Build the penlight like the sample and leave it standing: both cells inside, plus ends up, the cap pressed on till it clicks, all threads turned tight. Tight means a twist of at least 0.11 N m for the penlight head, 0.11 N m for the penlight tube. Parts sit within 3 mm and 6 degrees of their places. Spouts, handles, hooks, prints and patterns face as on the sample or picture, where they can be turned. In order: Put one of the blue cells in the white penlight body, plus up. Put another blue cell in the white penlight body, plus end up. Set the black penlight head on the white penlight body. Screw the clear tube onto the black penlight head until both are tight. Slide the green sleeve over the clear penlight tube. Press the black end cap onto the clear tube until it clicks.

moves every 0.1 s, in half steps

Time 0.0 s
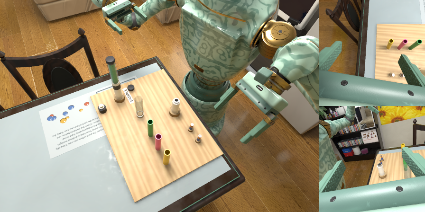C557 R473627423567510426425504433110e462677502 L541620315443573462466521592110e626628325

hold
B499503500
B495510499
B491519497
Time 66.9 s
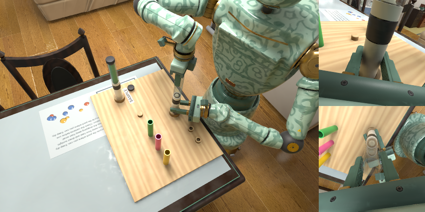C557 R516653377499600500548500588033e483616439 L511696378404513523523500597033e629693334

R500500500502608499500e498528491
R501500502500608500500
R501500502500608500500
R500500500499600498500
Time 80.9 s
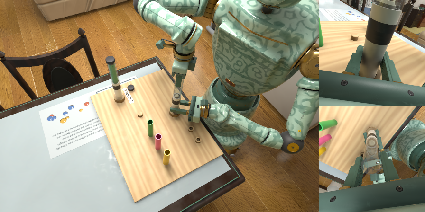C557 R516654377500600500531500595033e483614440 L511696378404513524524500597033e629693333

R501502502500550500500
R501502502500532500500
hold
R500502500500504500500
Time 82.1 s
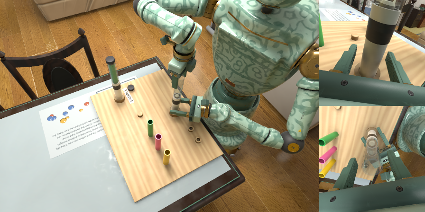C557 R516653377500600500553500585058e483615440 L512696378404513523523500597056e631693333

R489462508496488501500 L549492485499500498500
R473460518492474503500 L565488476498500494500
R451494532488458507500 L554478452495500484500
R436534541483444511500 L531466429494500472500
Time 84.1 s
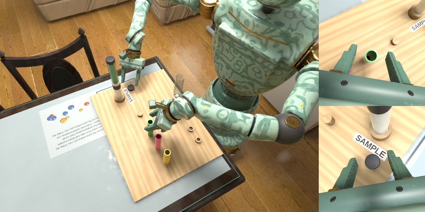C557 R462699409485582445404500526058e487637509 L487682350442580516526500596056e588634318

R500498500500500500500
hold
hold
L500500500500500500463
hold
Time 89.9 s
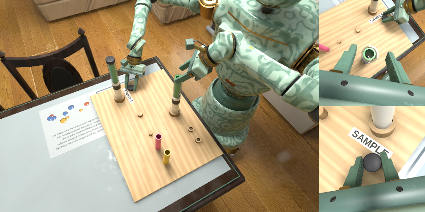C557 R463708408485582445404500526033e486641506 L514645379443580518532502595056e598603318

R501500502
R503492500 L504492499
R503480500500498500500 L512482496
R512460496500494500500 L529472488
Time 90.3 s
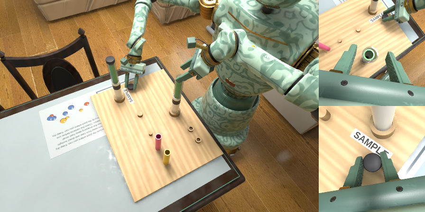C557 R463705408486582444403500525033e486640507 L516642378443580518532502595056e599602317

R530436490503488500500 L552464476
R547420482503482500500 L573466464
R557414476502480499500 L588480453
R563414474502478499500e492474489 L587494449
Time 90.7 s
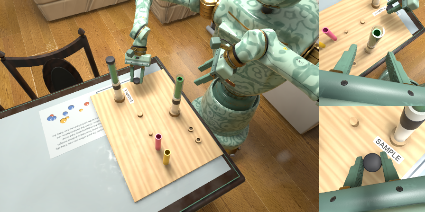C557 R474688404493583444401499512033e486636507 L532637369442580518532502595056e614600311

R565416473502478499500 L582500450
R567416472502478499500 L567502459
R568416471502478499500 L545502473
R568418471500478497500 L525502486500498497500e530502497
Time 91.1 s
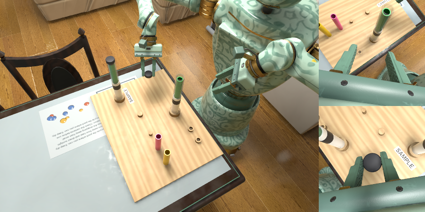C557 R488670398502583445400500496033e483631502 L545637361442580518532502595056e631605306

R570420470499478498500 L511502494e516494501
R571420468497478500500
R571420468497480500500
R569424468499480498500
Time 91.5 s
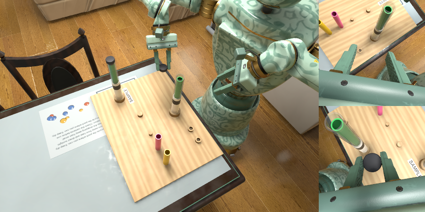C557 R504652391511583445402499480033e479625491 L545637361443580517531501595056e633604306

R564430469498480497500
R551444471496484498500
R534464479497490500500 L501498502
R519482485
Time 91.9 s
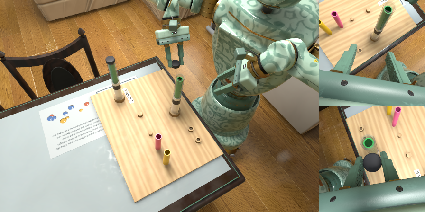C557 R514642386517582445405500470033e477619480 L545637361443580517531501595056e633604306

R508494494499498498500
hold
hold
hold
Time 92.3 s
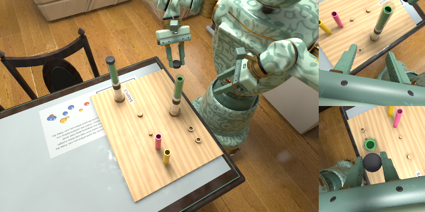C557 R514642385518582445405500470033e477619479 L545637361443580517531501595056e633604306

R504500489
R509502476
R515506461
R518508454e500490450
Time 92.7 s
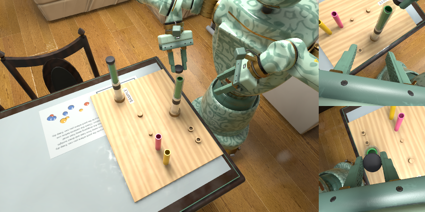C557 R516643379518582446405501469033e476619473 L545637361443580517531501595056e633604306

R513510465
R507512482
R504516495
R503516500
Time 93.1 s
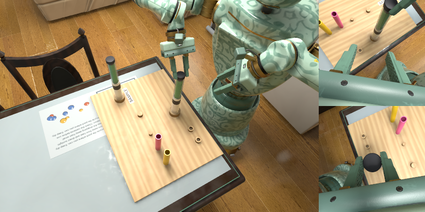C557 R518646375518582445405500470033e476619468 L545637361443580517531501595056e633604306

R501516502
R501522502
R501528502
R500532500
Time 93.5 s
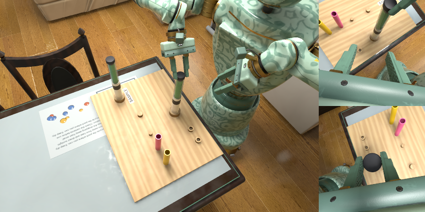C557 R518646375516580443405498470033e476620469 L546637361443580517531501595056e633604306

R500534500
R501532502508500497500
R503520500
R502508499
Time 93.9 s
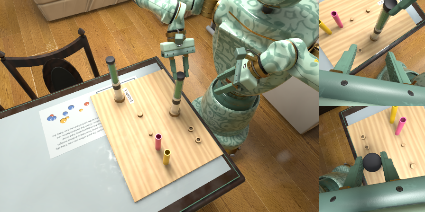C557 R518646375517581444405499470033e476620469 L546637361443580517531501595056e633604306

R502504499
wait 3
R500500500500500500500
hold
hold
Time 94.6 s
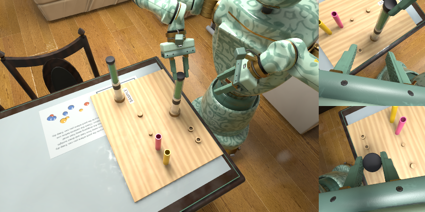C557 R517646375517581445405499470033e476620468 L545637361443580517531501595056e633604306

hold
R501500502500500500525
hold
hold
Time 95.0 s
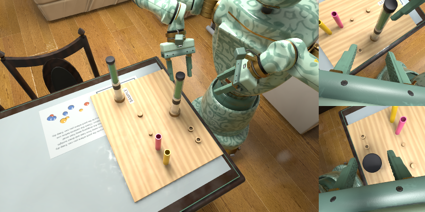C557 R517646375517581445405500470058e476620468 L545637361443580517531501595056e633604306

hold
hold
R499492506
R498484514502500499500
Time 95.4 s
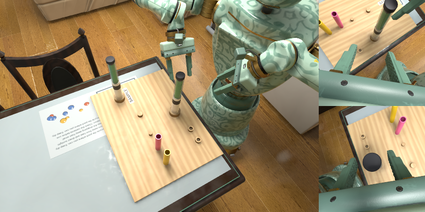C557 R517645376517582445405500470058e476619469 L545637361443580517531501595056e633604306

R491468532
R484452548
R479448559
R476452561
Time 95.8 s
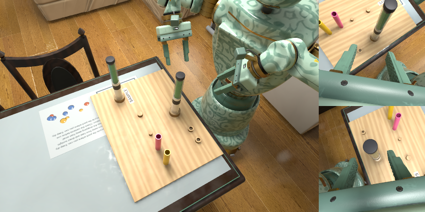C557 R513636386518582445405500470058e477617478 L545637361443580517531501595056e633604306

R480464550
R489476531
R495488514
R498496504
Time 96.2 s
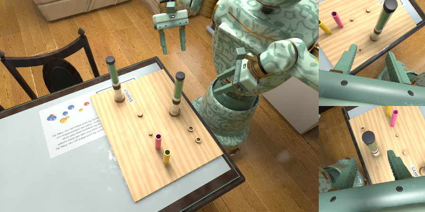C557 R511631392518582445405500470058e478616485 L545637361443580517531501595056e633604306

hold
R501500502
hold
hold
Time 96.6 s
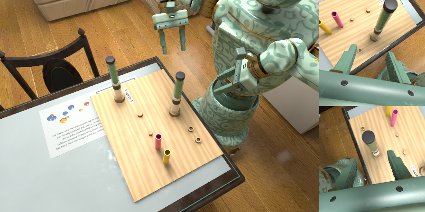C557 R511631392518582445405500470058e479616485 L545637361443580517531501595056e633604306

hold
hold
hold
hold
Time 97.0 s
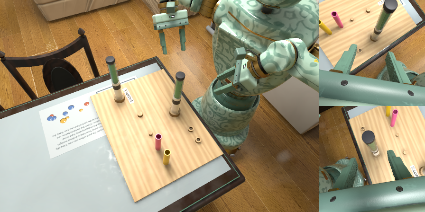C557 R511631392518582445405500470058e479616485 L545637361443580517531501595056e633604306

done
